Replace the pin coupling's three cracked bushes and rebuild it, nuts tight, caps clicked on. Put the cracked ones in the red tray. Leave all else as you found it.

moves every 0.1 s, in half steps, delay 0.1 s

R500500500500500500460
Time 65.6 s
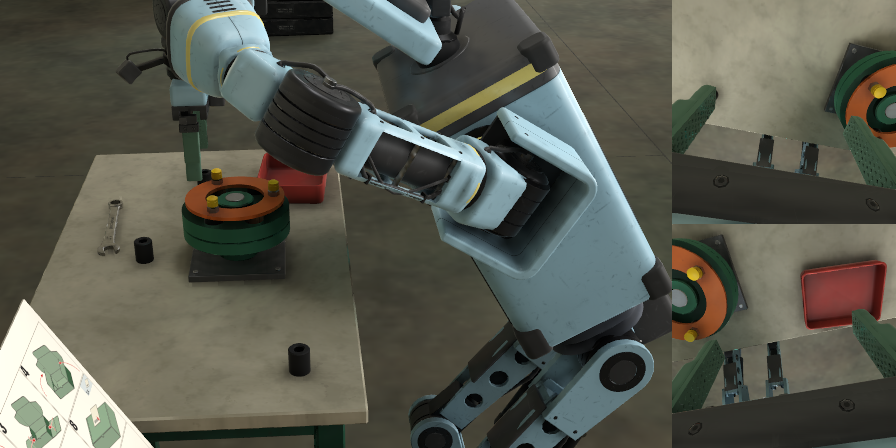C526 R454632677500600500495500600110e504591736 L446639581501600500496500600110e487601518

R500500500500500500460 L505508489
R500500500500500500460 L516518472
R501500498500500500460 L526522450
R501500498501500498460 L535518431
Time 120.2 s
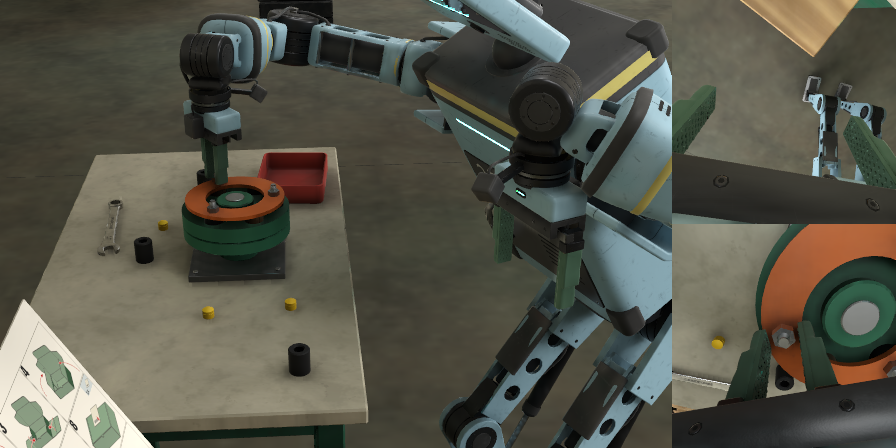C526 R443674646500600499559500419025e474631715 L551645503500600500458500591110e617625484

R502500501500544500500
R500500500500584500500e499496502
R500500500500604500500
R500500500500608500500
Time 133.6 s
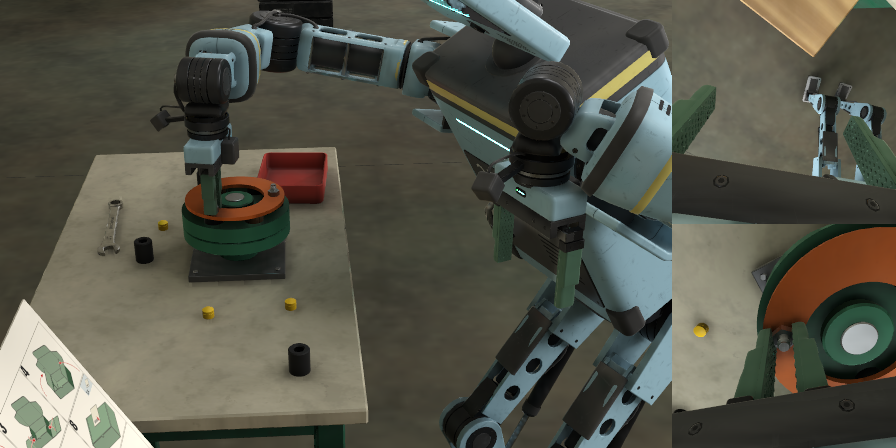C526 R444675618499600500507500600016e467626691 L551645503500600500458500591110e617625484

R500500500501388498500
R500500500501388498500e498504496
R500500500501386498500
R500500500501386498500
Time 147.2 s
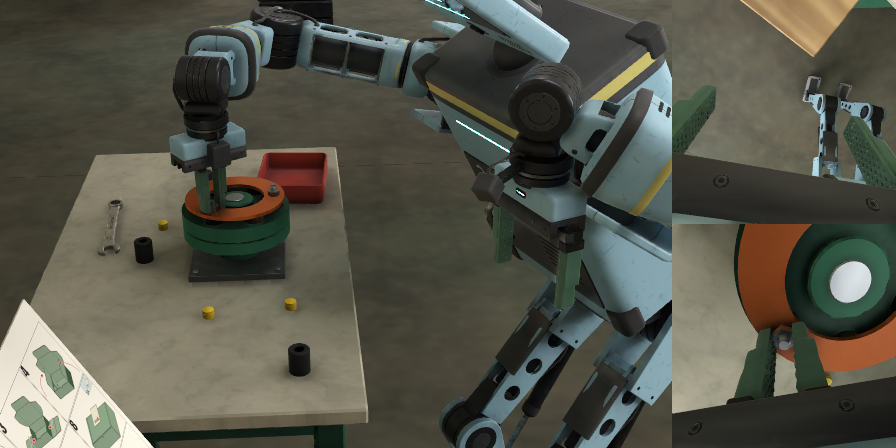C526 R444674618500600500577500563016e467625691 L551645503500600500458500591110e617626484

R500500500501388498500
R500500500501386498500
R500500500501386498500e498508499
R500500500501388498500
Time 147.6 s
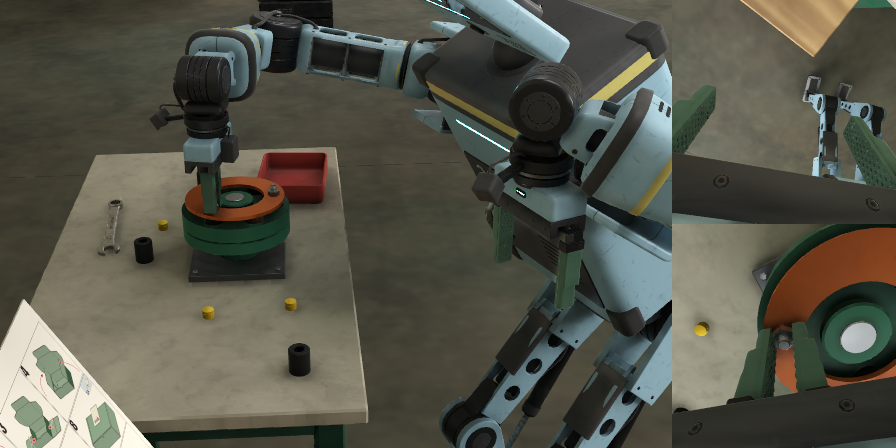C526 R444674618499600500507500600016e467627691 L551645503500600500458500591110e617626484

R500500500501388498500e498504499
R500500500501388498500
R500500500501386498500e498502499
R500500500503386500500
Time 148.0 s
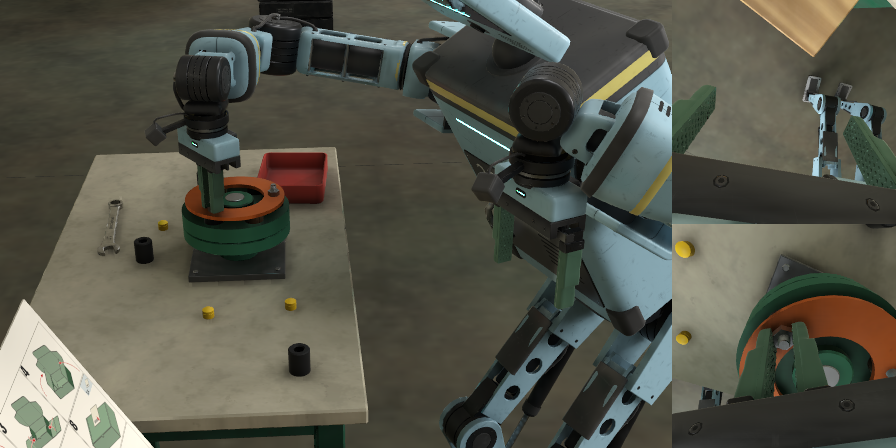C526 R444674618500600499431500572016e467628691 L551645503500600500458500591110e617626484

R500500500503386500500
R500500500501388498500e498502496
R500500500501388498500
R500500500503388500500
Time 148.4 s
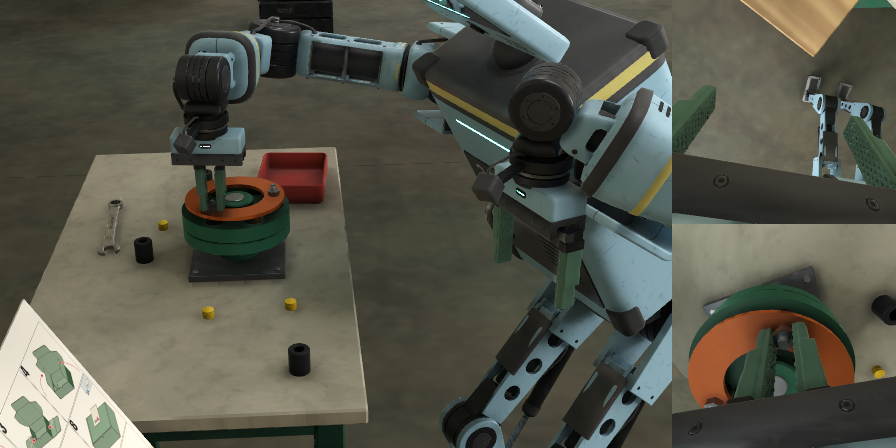C526 R444674618500600499400500496016e467629691 L551645503500600500458500591110e617626484

R500500500501386498500e500504500
R500500500501386498500
R500500500500388500500
R500500500501386498500e500502500
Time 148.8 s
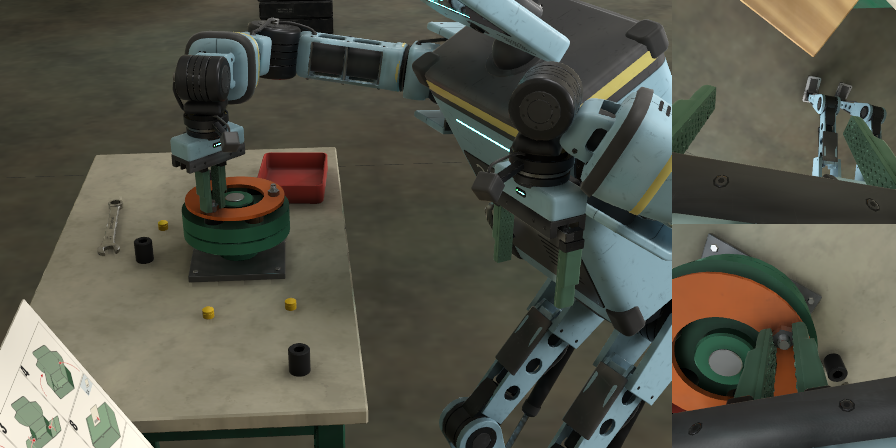C526 R444674618500600500436500423016e466630691 L551645503500600500458500591110e617626484

R500500500501386498500
R500500500500386500500
R500500500500388500500
R500500500503388500500e500502497
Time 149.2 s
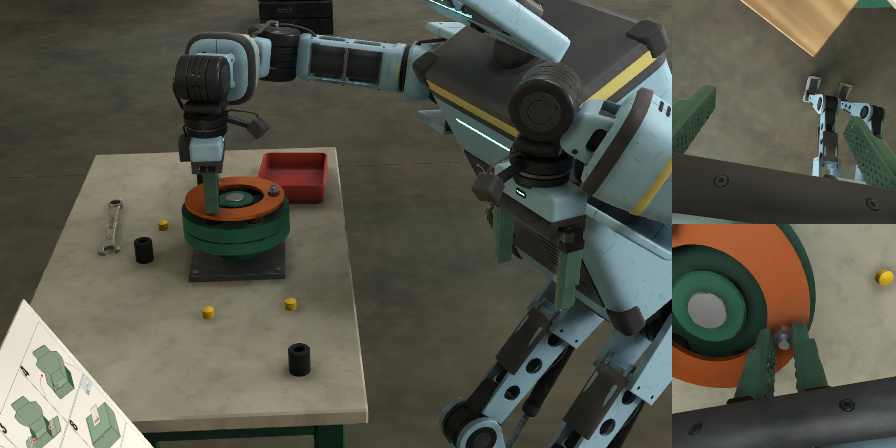C526 R444674618500600499515499401016e466631691 L551645503500600500458500591110e617626484

R500500500503394500500
R500500500500434500500
R500500500500476500500
hold
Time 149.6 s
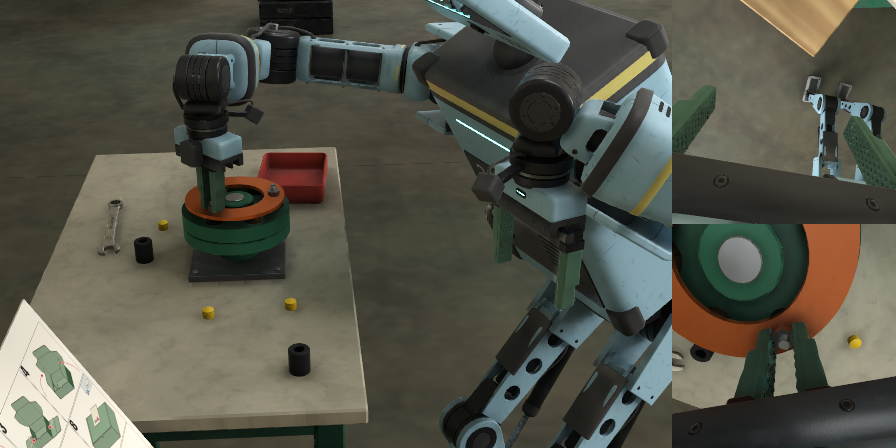C526 R444674618500600499574500433016e466632691 L551645503500600500458500591110e617626484

hold
R500500500500500500510
R500500500500500500509
hold
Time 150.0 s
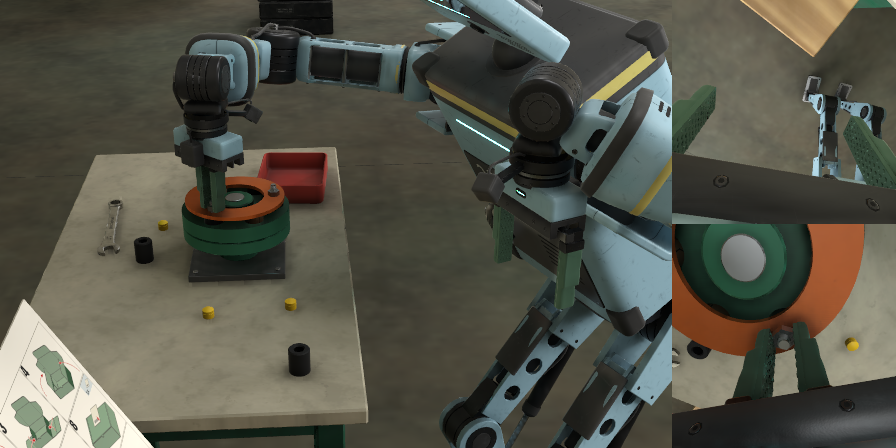C526 R444674618500600500576500435024e466632690 L551645503500600500458500591110e617626484

hold
R500500500500524500500
R500500500500566500500e500492497
R500500500500598500500
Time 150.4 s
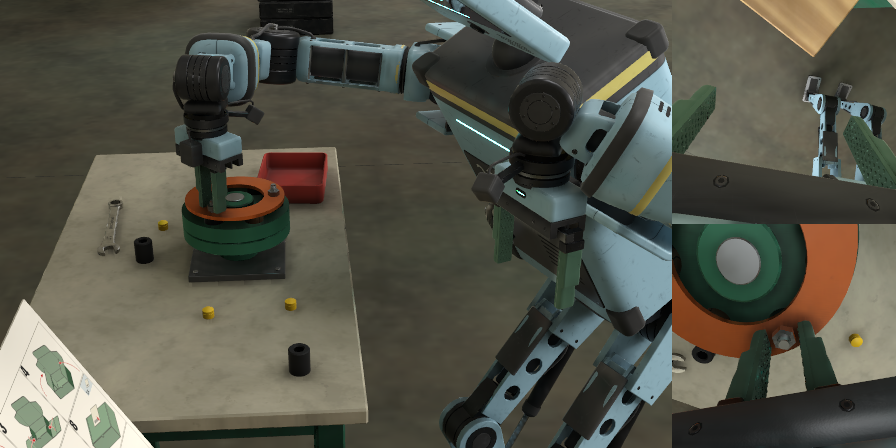C526 R444674618500600500566500425025e466632691 L551645503500600500458500591110e617626484

R500500500500608500500
R500498500500608500500e502490501
R500500500500608500500
R500500500500610503500
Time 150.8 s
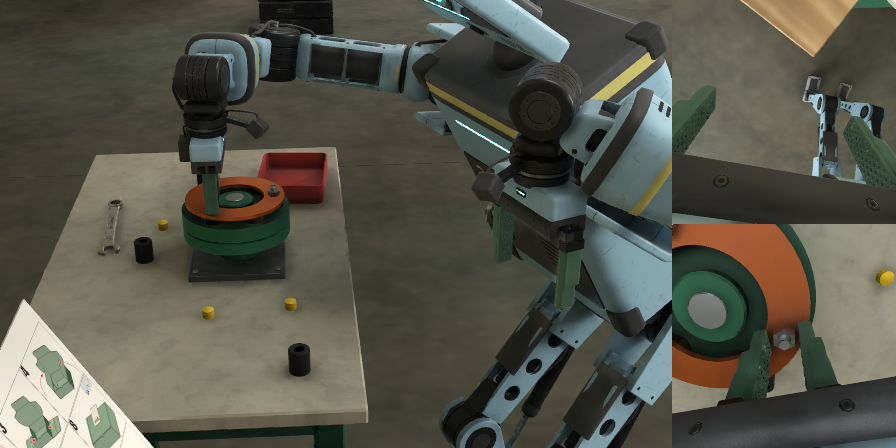C526 R444674618500600500494500400025e466631691 L551645503500600500458500591110e617626484

R500504500502610501500
R500500500500608500500e500496500
R500500500500608500500
R500498500499608502500e502490504
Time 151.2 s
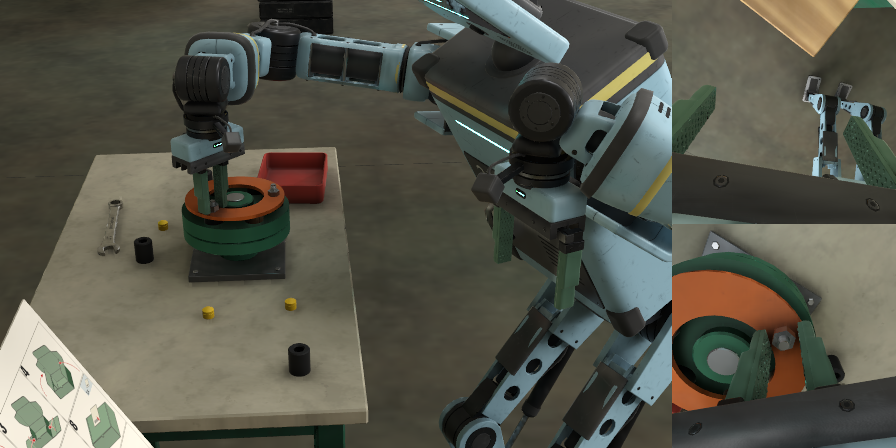C526 R444674618500600500424500435025e466630690 L551645503500600500458500591110e617626484

R500498500499610502500
R500500500500610500500
R500504500500608500500e500496500
R500500500499608502500
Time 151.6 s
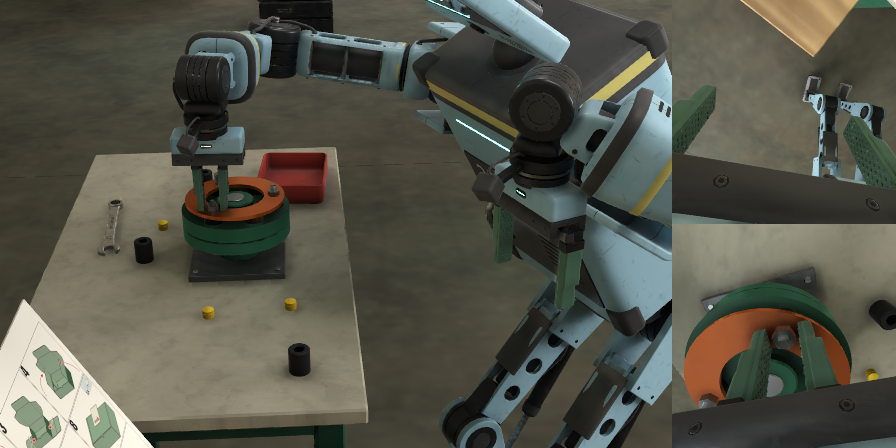C526 R444674618500600500401500511025e466629691 L551645503500600500458500591110e617626484

R502498501499608502500
R500498500500608500500e500494500
R500500500500610500500
R500500500499610502500e502490501
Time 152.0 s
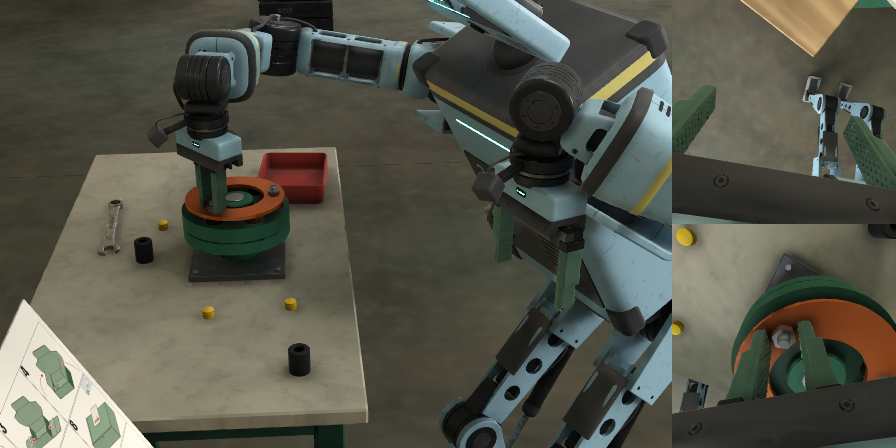C526 R444674618500600500439500579025e467628691 L551645503500600500458500591110e617626484

R500502500499608502500
R500500500497608500500e502490501 Le502498501
R500502500498608499500
R500498500500610500500
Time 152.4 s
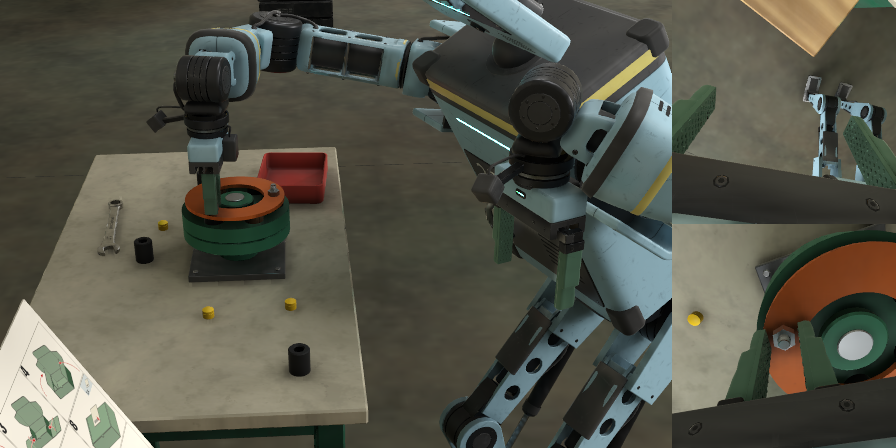C526 R444674618500600500514500599025e467626691 L551646503500600500458500591110e618625484

R500498500500608500500e501492498
R500500500500608500500
R500500500499608502500e503486502
R500500500499584502500
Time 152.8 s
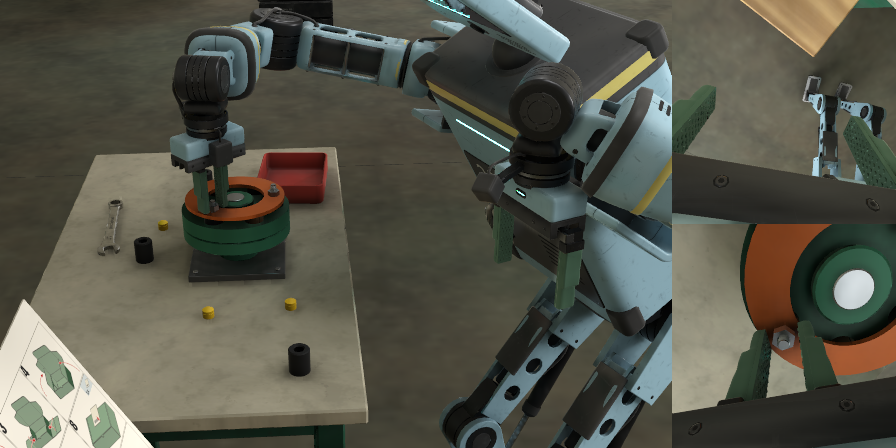C526 R444674618500600500582500558025e467625691 L551645503500600500458500591110e618625484

R500500500500542500500
R500500500
R500500500
hold
R500500500500500500483
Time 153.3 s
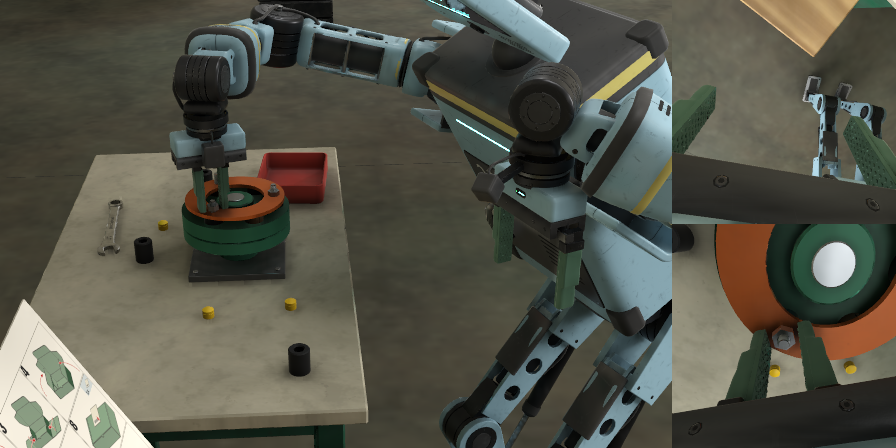C526 R444674618500600500595500533025e467623691 L551645503500600500458500591110e617625484

hold
hold
hold
R500500500500474500500
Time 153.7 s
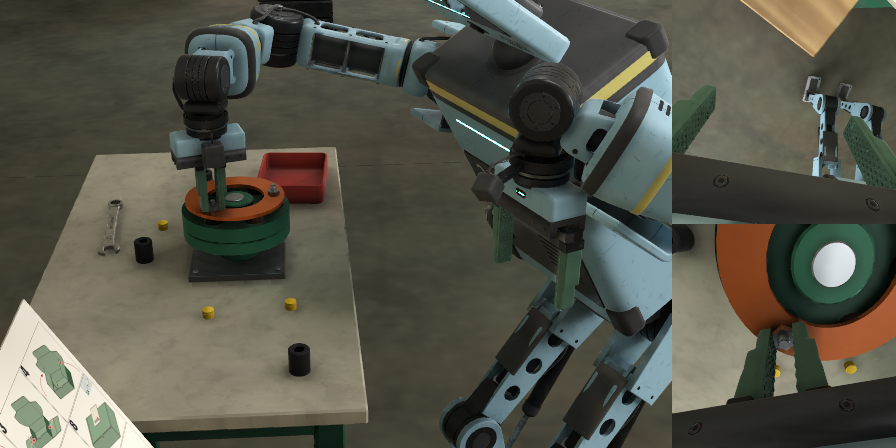C526 R444674618500600500595500533016e467623691 L551645503500600500458500591110e617625484

R500500500500430500500
R500500500500398500500
R500500500500388500500e499508502
R500500500501388498500
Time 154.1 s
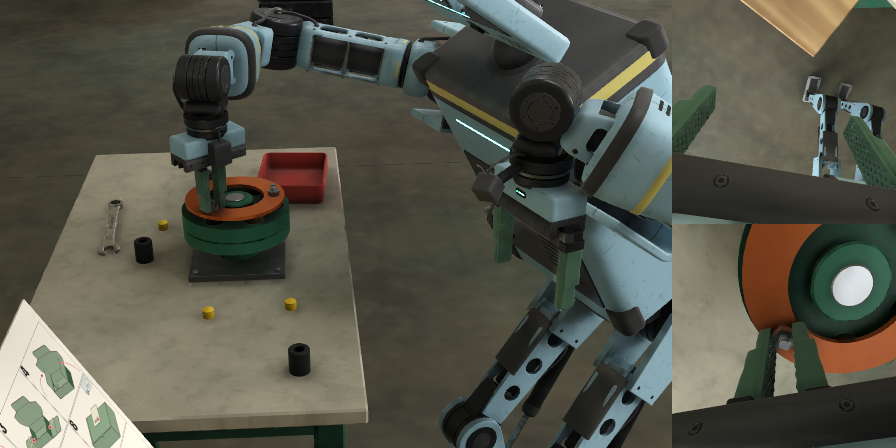C526 R444674618500600500572500570016e467625691 L551645503500600500458500591110e617625484

R500500500501388498500e500502500
R500500500501388498500
R500500500501388498500
R500500500501386498500
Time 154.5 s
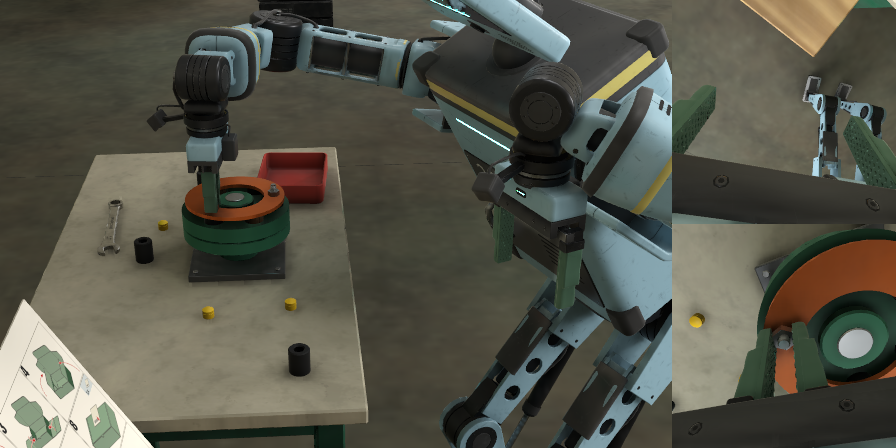C526 R444674618500600500496500600016e467626691 L551645503500600500458500591110e618625484

R500500500501386498500e497504498
R500500500501388498500
R500500500503388500500
R500500500503386500500e498500499
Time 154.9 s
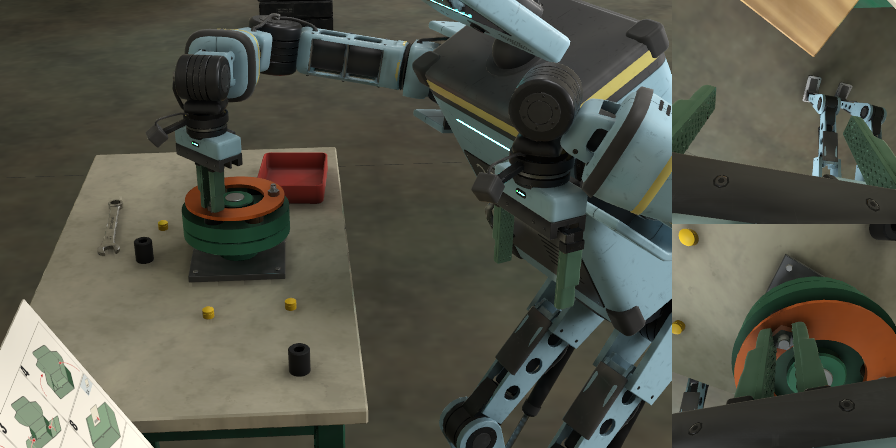C526 R444674618500600499423500564016e467628691 L551645503500600500458500591110e618625484

R500500500501386498500
R500500500500388500500
R500500500502386501500
R500500500503386500500e500502497
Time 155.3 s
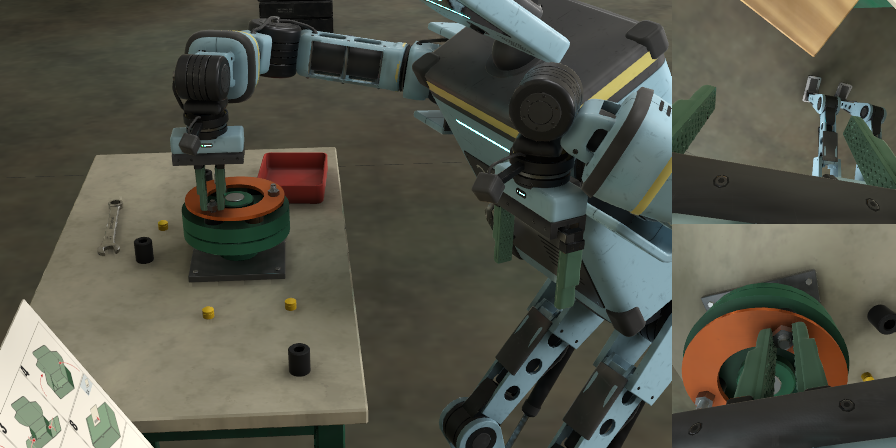C526 R444674618500600499401500486016e466629691 L551645503500600500458500591110e617625484

R500500500501388498500
R500500500500388500500
R500500500500386500500e500502503
R500500500501386498500
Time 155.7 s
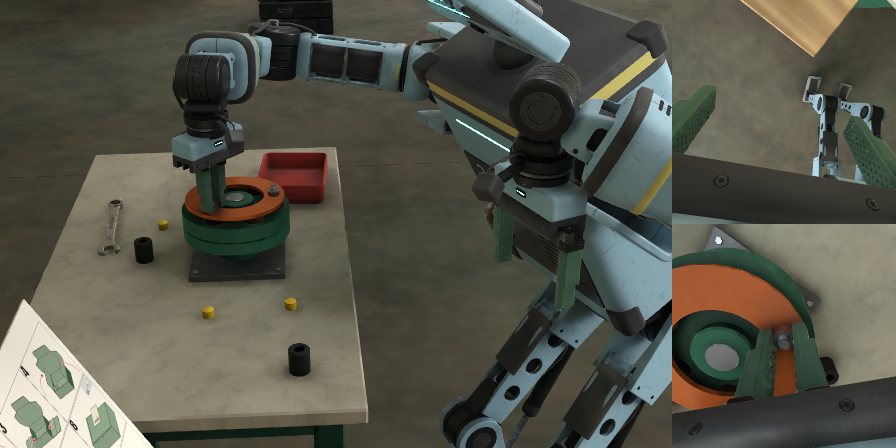C526 R444674618500600500444500417016e466631691 L551645503500600500458500591110e617625484

R500500500501388498500
R500500500500388500500e500500500
R500500500500386500500 Le496504499
R500500500501386498500
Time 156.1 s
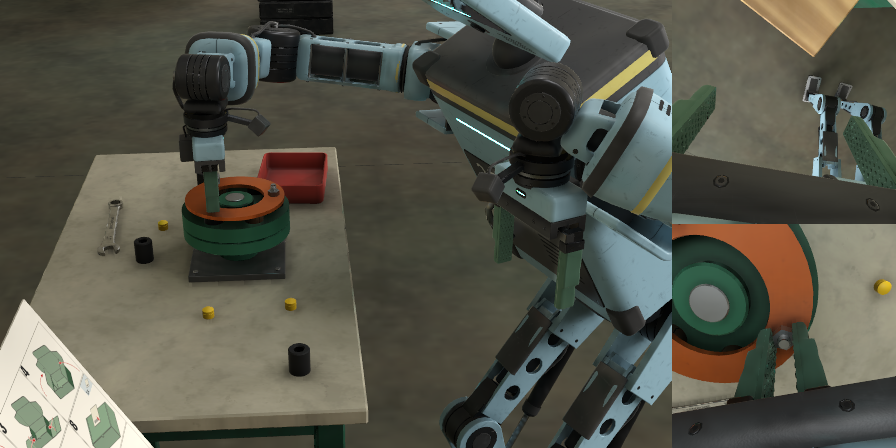C526 R444674618500600499524500403016e466631691 L551645503500600500458500591110e618625484

R500500500503388500500
R500500500500412500500e500500500
R500500500500456500500
hold
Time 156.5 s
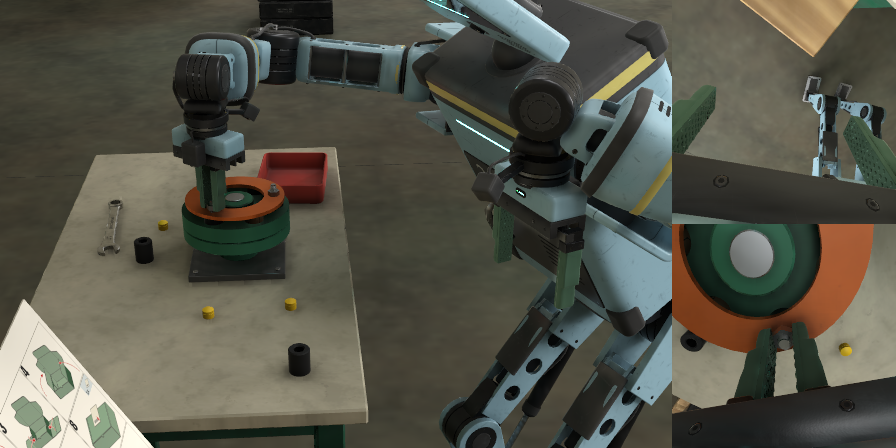C526 R444674618500600500585500447016e466632690 L551645503500600500458500591110e617626484

R500500500500498500500
hold
hold
R500500500500500500510
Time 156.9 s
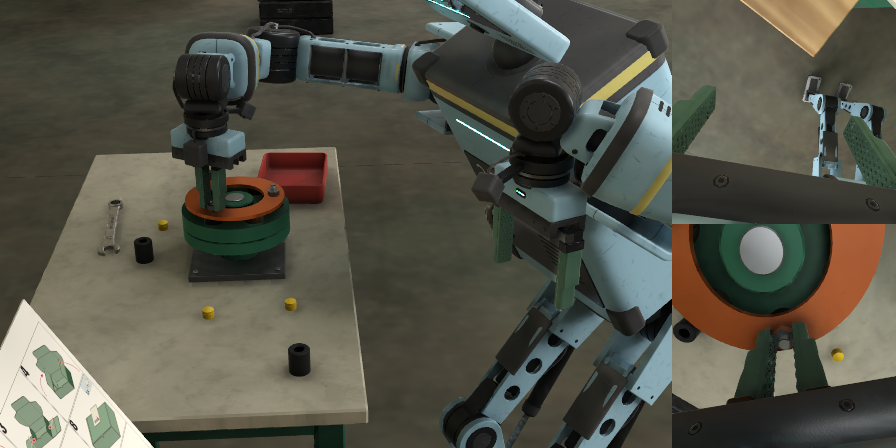C526 R444674618500600500588500452016e466632690 L551645503500600500458500591110e617626484

R500500500500500500509
hold
hold
R500500500500524500500
